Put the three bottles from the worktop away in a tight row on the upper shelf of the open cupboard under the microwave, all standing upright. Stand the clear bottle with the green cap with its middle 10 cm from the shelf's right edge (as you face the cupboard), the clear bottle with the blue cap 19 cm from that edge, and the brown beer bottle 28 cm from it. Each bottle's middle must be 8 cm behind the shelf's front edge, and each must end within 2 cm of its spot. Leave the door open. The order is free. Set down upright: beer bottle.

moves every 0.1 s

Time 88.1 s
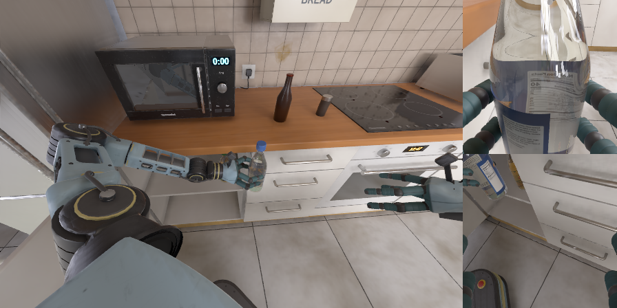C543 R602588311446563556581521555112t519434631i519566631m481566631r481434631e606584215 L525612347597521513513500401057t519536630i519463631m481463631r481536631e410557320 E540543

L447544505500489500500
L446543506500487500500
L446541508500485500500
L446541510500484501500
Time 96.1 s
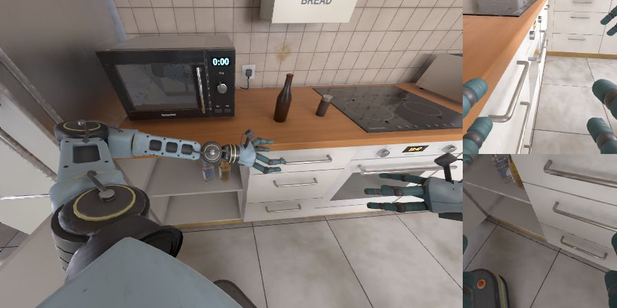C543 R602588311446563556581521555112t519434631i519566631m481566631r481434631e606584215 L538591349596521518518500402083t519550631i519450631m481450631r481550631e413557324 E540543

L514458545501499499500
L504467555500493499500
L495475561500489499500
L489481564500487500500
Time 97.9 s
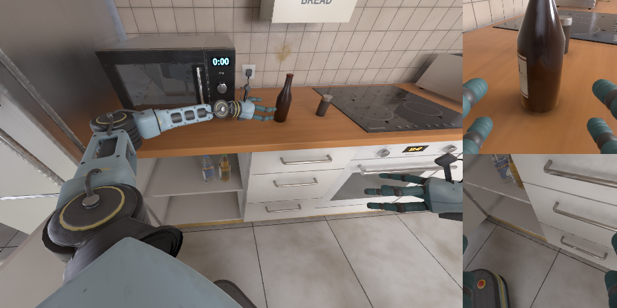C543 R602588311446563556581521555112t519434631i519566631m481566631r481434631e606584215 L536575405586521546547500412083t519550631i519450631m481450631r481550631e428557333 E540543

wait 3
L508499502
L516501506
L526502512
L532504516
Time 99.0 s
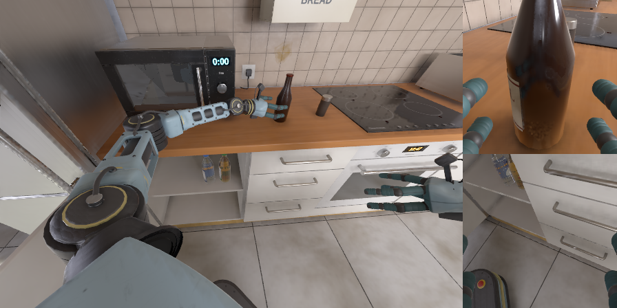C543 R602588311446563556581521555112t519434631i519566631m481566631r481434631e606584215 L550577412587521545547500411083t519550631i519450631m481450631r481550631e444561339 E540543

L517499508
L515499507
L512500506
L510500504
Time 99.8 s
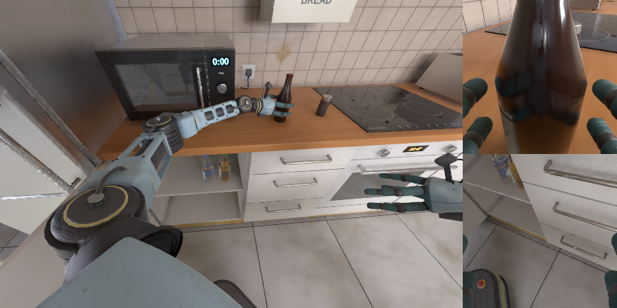C543 R602588311446563556581521555112t519434631i519566631m481566631r481434631e606584215 L558577416586521546547500412083t519550631i519450631m481450631r481550631e453563340 E540543

Lt500487500i500512500m500512500r500488500
Lt500487500i500512500m500512500r500488500
Lt500487500i500512500m500512500r500488500
Lt500499500i500510500m500510500r500489500
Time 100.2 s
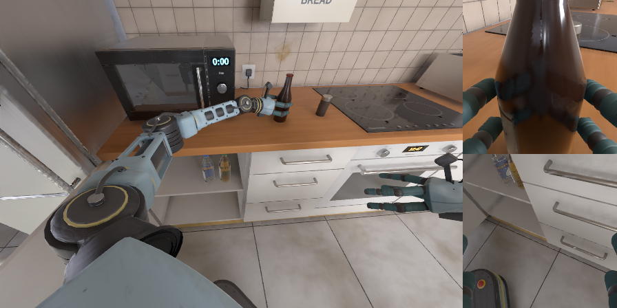C543 R602588311446563556581521555112t519434631i519566631m481566631r481434631e606584215 L558577416586521546547500412059t519537631i519461631m481462631r481539631e453563340 E540543

Lt500494499i500509499m500508499r500491499
Lt500485497i500523496m500522496r500478496
Lt500475494i500536490m500534490r500465490
Li500537489m500535489r500464489
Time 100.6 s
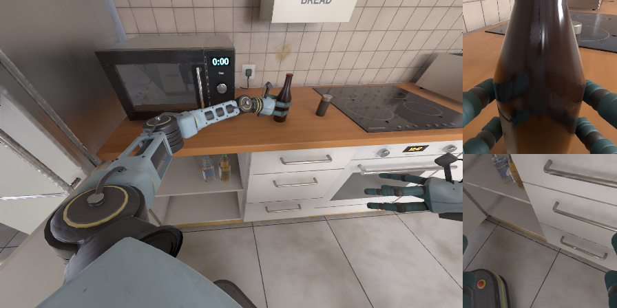C543 R602588311446563556581521555112t519434631i519566631m481566631r481434631e606584215 L558577416586521546547500412056t519535630i519463631m481464631r481536631e453563340 E540543

Lr500465490
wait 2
L498492495
L497486490500502500500
L495480481500504500500
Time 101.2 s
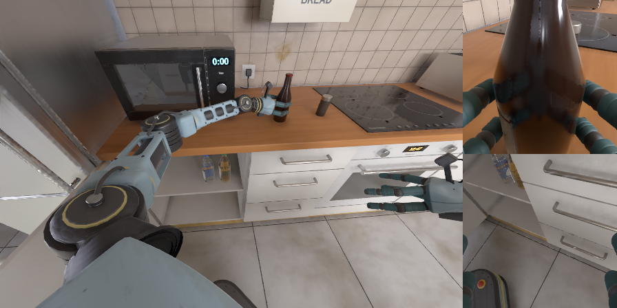C543 R602588311446563556581521555112t519434631i519566631m481566631r481434631e606584215 L558576415586522545547500411055t519535630i519463631m481464631r481536631e452562340 E540543

L493477471501507499500
L490478458501510499500
L488479448501513499500
L486482440500515500500
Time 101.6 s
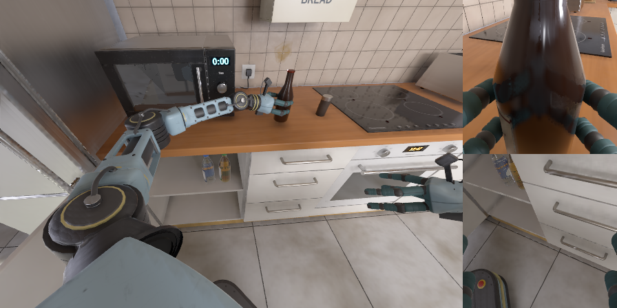C543 R602588311446563556581521555112t519434631i519566631m481566631r481434631e606584214 L555570404591521537538500407055t519535630i519463631m481464631r481536631e442559338 E540543

L485485435500516500500
L483491432500515500500
L483495432500514500500
L482501432500512500500
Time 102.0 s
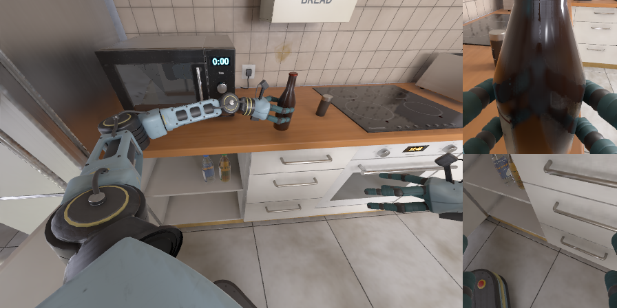C543 R602588311446563556581521555112t519434631i519566631m481566631r481434631e606584215 L550568382595521522522500402055t519535630i519463631m481464631r481536631e429559334 E540543

L481506433500510500500
L478515436
L476522441
L478525454500501500500
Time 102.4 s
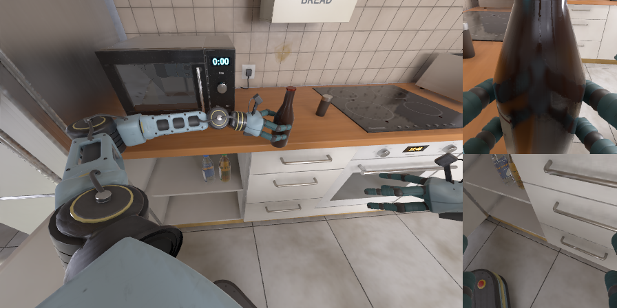C543 R602588311446563556581521555112t519434631i519566631m481566631r481434631e606584215 L542572362597521514515500401055t519535630i519463631m481464631r481536631e417556327 E540543

L481526468500499500500
L484524478500497500500
L484525482500496500500
L480532483500493500500
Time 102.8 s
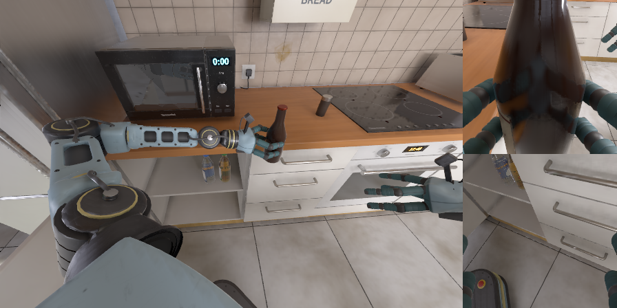C543 R602588311446563556581521555112t519434631i519566631m481566631r481434631e606584215 L536581353596521517517500402055t519535630i519463631m481464631r481536631e411554322 E540543

L474542484500490500500
L468551487500488501500
L465554491500487501500
L463555495500487501500
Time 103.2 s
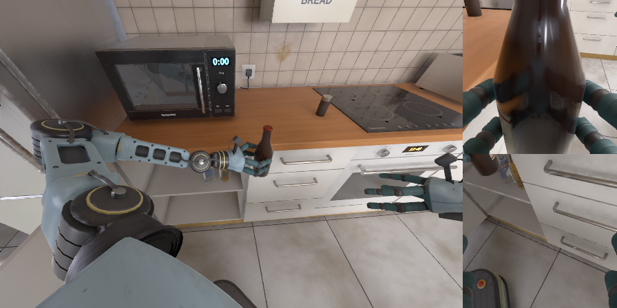C543 R602588311446563556581521555112t519434631i519566631m481566631r481434631e606584215 L527597349593521529530500405055t519535630i519463631m481464631r481536631e408553318 E540543

L461554497500486500500
L458553500500487500500
L456551502500487500500
L454550505500488501500
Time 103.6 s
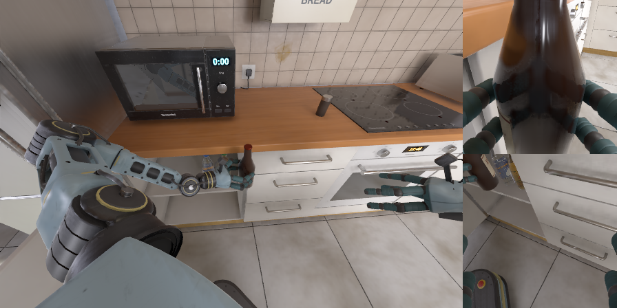C543 R602588311446563556581521555112t519434631i519566631m481566631r481434631e606584215 L513616349588520543544500410055t519535630i519463631m481464631r481536631e407554318 E540543

L453548507500488501500
L452547510500489501500
L451545512500489500500
L451544514500488500500
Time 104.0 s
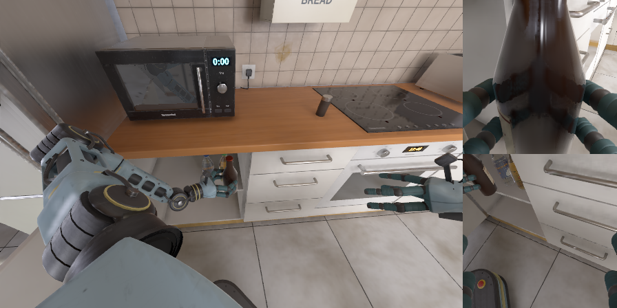C543 R602588311446563556581521555112t519434631i519566631m481566631r481434631e606584215 L497632353581521554556500417055t519535630i519463631m481464631r481536631e408558318 E540543

L451542516500488500500
L452539518500487501500
L453536520500487501500
L461528518500489501500
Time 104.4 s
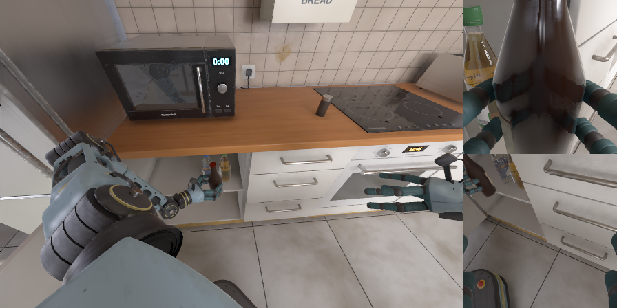C543 R602588311446563556581521555112t519434631i519566631m481566631r481434631e607584215 L480646359573521565567500425055t519535630i519463631m481464631r481536631e410564320 E540543

L470520515500491501500
L483510509
hold
L498500501500498500500
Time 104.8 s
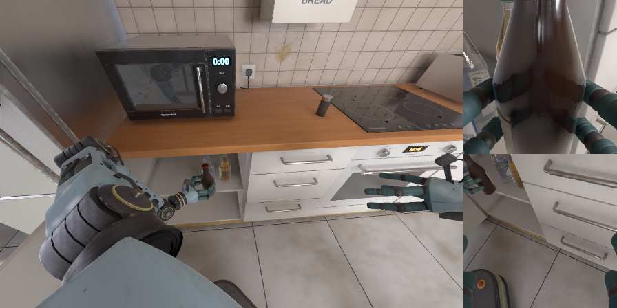C543 R602588311446563556581521555112t519434631i519566631m481566631r481434631e607584215 L473652363568521570572500431055t519535630i519463631m481464631r481536631e412567320 E540543

hold
L500498499
hold
L497499501
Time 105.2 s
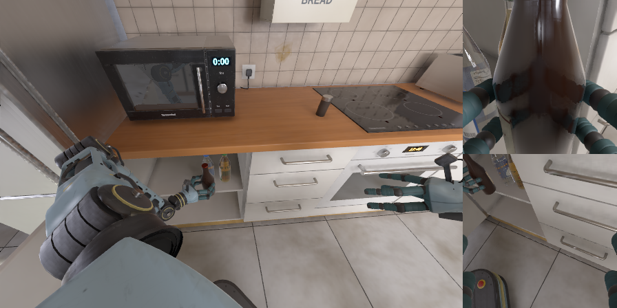C543 R602588311446563556581521555112t519434631i519566631m481566631r481434631e607584215 L472652363567521571573500432055t519535630i519463631m481464631r481536631e412567320 E540543

L490503505500497500500
L481509512500494500500
L471515521500490500500
L463517530500487501500
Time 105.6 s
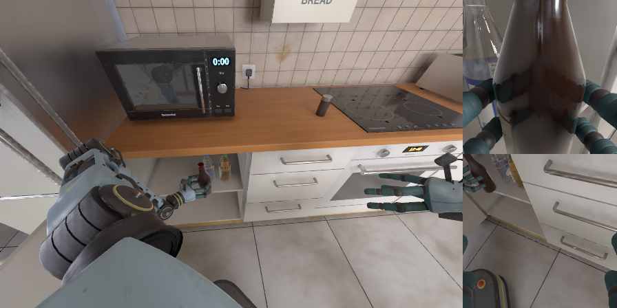C543 R602588311446563556581521555112t519434631i519566631m481566631r481434631e607584215 L466656368562521576578499437055t519535630i519463631m481464631r481536631e412569320 E540543

L459517537500484501500
L460515541500483501500
L464512542500484501500
L470509540500486500500
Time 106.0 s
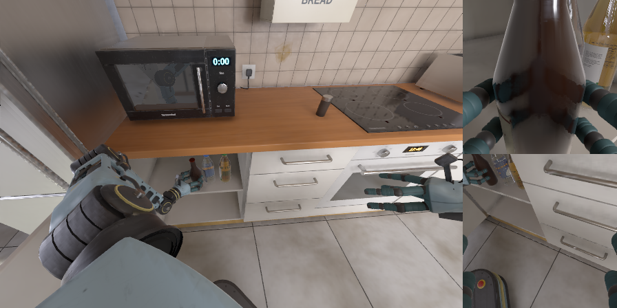C543 R602588311446563556581521555112t519434631i519566631m481566631r481434631e607584215 L454661381549522584587500450055t519535630i519463631m481464631r481536631e415574320 E540543

L476508533500488500500
L483508525500490500500
L488508518500493501500
L491508512500495501500
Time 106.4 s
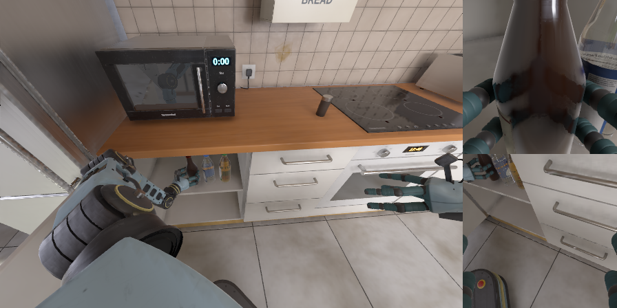C543 R602588311446563556581521555112t519434631i519566631m481566631r481434631e607584215 L447665391538522590592500461055t519535630i519463631m481464631r481536631e418579321 E540543

L494508508
L496508505500497500500
L498508503
L498507501
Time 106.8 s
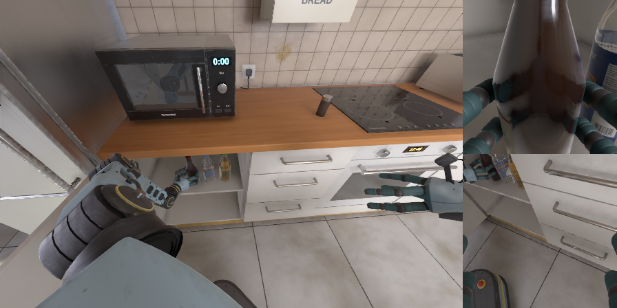C543 R602588311446563556581521555112t519434631i519566631m481566631r481434631e607584215 L445668394536523591593500463055t519535630i519463631m481464631r481536631e420583320 E540543

L499506500
L499504500
hold
hold
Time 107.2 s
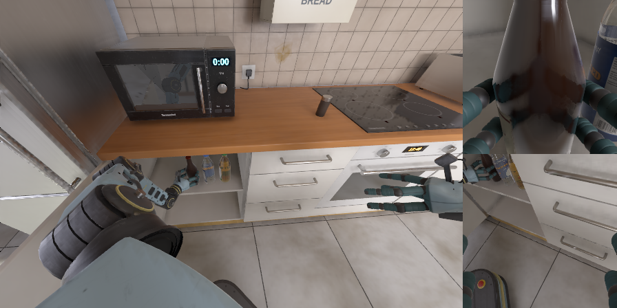C543 R602588311446563556581521555112t519434631i519566631m481566631r481434631e606584215 L445670394535522591593500464055t519535630i519463631m481464631r481536631e422585321 E540543

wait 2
L500502498t500487498i500521496m500520496r500480496
L500501498t500499500i500502500m500502500r500498500
Lt500502500i500498500m500498500r500502500
Lt500504500i500496500m500496500r500504500
Lt500509500i500493500m500493500r500508500
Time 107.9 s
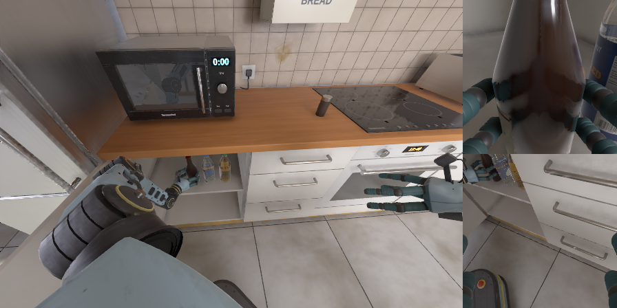C543 R602588311446563556581521555112t519434631i519566631m481566631r481434631e606584215 L445670394535522591593500464061t519537630i519460631m481461631r481539631e422585320 E540543

Lt500509501i500492500m500492500r500508500
Lt500505501i500497500m500496500r500504500
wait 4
L500498499
hold
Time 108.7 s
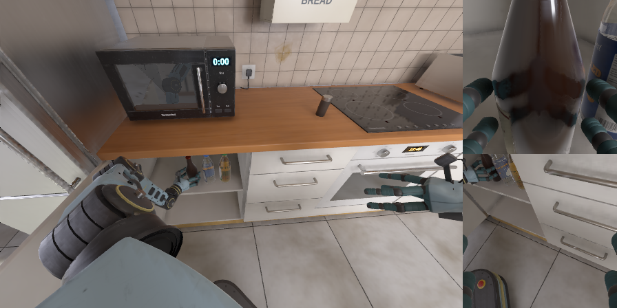C543 R602588311446563556581521555112t519434631i519566631m481566631r481434631e606584215 L445670394535523591593500464074t519545631i519455631m481455631r481545631e422585320 E540543

hold
hold
L500498499
L499498496
L495497488500501500500
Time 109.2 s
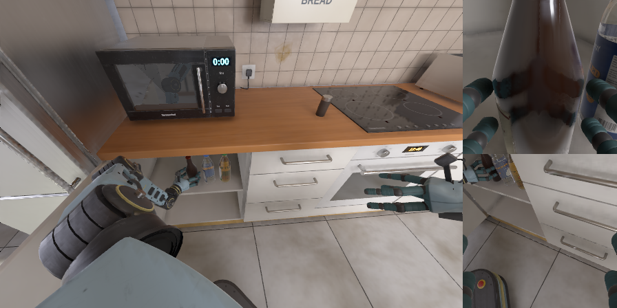C543 R602588311446563556581521555112t519434631i519566631m481566631r481434631e606584215 L445670394535523591593500464074t519545631i519455631m481455631r481545631e422585320 E540543

L491496479500502500500
L487495469500503500500
L486495462500503500500
L489496455501504500500
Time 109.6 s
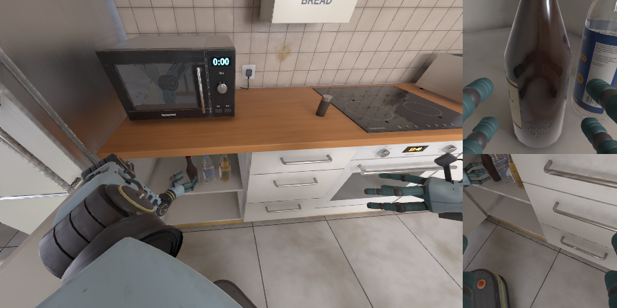C543 R602588311446563556581521555112t519434631i519566631m481566631r481434631e607584215 L441669383538523590592500461074t519545631i519455631m481455631r481545631e418582319 E540543

L494498449501505500500t500505500i500495500m500495500r500505500
L499500444501507499500
L502501445501507499500m500495500r500505500
L504502454501506499500t500502500
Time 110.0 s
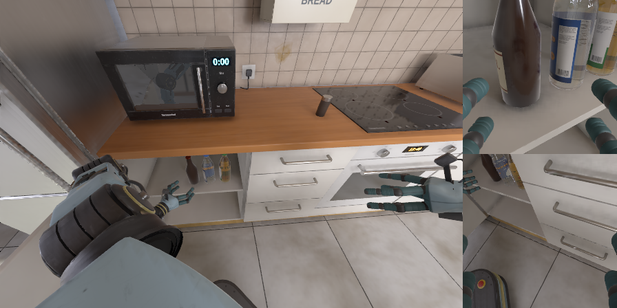C543 R602588311446563556581521555112t519434631i519566631m481566631r481434631e607584215 L440669366544522587589500455082t519549631i519451631m481451631r481549631e414580317 E540543

L504501468501505500500
L503500483
hold
hold
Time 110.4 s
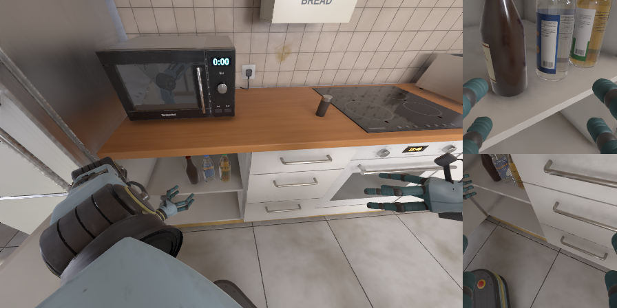C543 R602588311446563556581521555112t519434631i519566631m481566631r481434631e607584215 L441669360547522586588500452083t519550631i519450631m481450631r481550631e414581316 E540543

hold
hold
hold
hold
L500500500
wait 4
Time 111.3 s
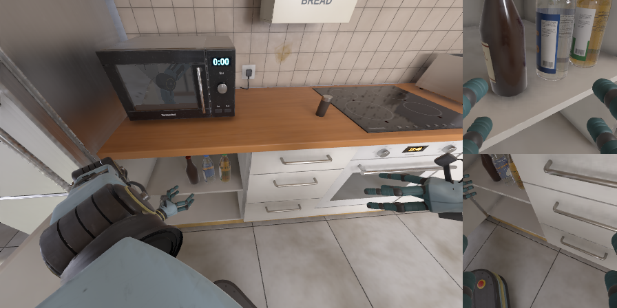C543 R602588311446563556581521555112t519434631i519566631m481566631r481434631e607584215 L441669360547522585588500452083t519550631i519450631m481450631r481550631e414581316 E540543

hold
hold
hold
hold
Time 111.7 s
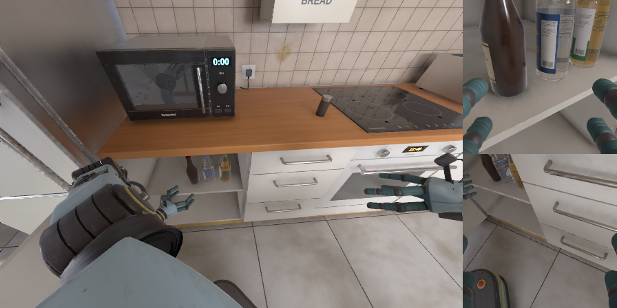C543 R602588311446563556581521555112t519434631i519566631m481566631r481434631e607584215 L441669360547522585588500452083t519550631i519450631m481450631r481550631e414581316 E540543

done
